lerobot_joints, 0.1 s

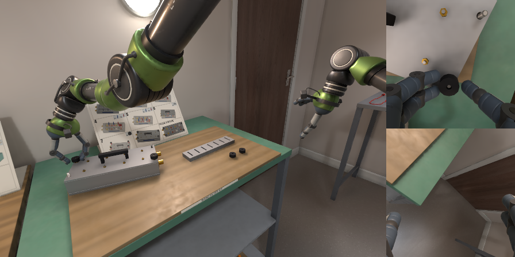R joints 5 -24 139 16 -108 25, 394 -220 146, 67 -7 -74, 62 -48 62, 126, tips 0 -75 146, 12 74 147, -12 74 147. L joints 29 43 45 -39 -79 -101, 613 596 87, 0 0 -100, -23 97 0, 27, tips 0 23 146, 12 -22 146, -12 -21 147. Torso joints 743. Base. Camera -70 411 404, 86 -34 -38, -39 -92 -6
{"right_j1.pos": 5.2, "right_j2.pos": -24.5, "right_j3.pos": 138.7, "right_j4.pos": 16.1, "right_j5.pos": -108.1, "right_j6.pos": 25.0, "right_grip.pos": 100, "right_thumb_x.pos": 0.0, "right_thumb_y.pos": -74.8, "right_thumb_z.pos": 145.6, "right_index_x.pos": 11.5, "right_index_y.pos": 73.7, "right_index_z.pos": 146.7, "right_middle_x.pos": -11.5, "right_middle_y.pos": 73.7, "right_middle_z.pos": 146.7, "left_j1.pos": 29.2, "left_j2.pos": 43.5, "left_j3.pos": 44.9, "left_j4.pos": -39.1, "left_j5.pos": -78.5, "left_j6.pos": -101.3, "left_grip.pos": 21, "left_thumb_x.pos": 0.0, "left_thumb_y.pos": 22.6, "left_thumb_z.pos": 145.6, "left_index_x.pos": 11.5, "left_index_y.pos": -21.6, "left_index_z.pos": 146.4, "left_middle_x.pos": -11.5, "left_middle_y.pos": -21.2, "left_middle_z.pos": 146.8, "t1.pos": 743.1, "forward.pos": 0.0, "left.pos": 0.0, "turn_left.pos": 0.0}

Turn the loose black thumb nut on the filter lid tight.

{"right_j1.pos": 5.2, "right_j2.pos": -24.5, "right_j3.pos": 138.7, "right_j4.pos": 16.1, "right_j5.pos": -108.1, "right_j6.pos": 25.0, "right_grip.pos": 100, "right_thumb_x.pos": 0.0, "right_thumb_y.pos": -74.8, "right_thumb_z.pos": 145.6, "right_index_x.pos": 11.5, "right_index_y.pos": 73.6, "right_index_z.pos": 146.8, "right_middle_x.pos": -11.5, "right_middle_y.pos": 73.6, "right_middle_z.pos": 146.8, "left_j1.pos": 29.2, "left_j2.pos": 43.5, "left_j3.pos": 44.9, "left_j4.pos": -39.1, "left_j5.pos": -78.5, "left_j6.pos": -101.3, "left_grip.pos": 14, "left_thumb_x.pos": 0.0, "left_thumb_y.pos": 17.7, "left_thumb_z.pos": 145.6, "left_index_x.pos": 11.5, "left_index_y.pos": -17.7, "left_index_z.pos": 146.4, "left_middle_x.pos": -11.5, "left_middle_y.pos": -16.3, "left_middle_z.pos": 146.8, "t1.pos": 743.1, "forward.pos": -0.1, "left.pos": 0.1, "turn_left.pos": 0.0}
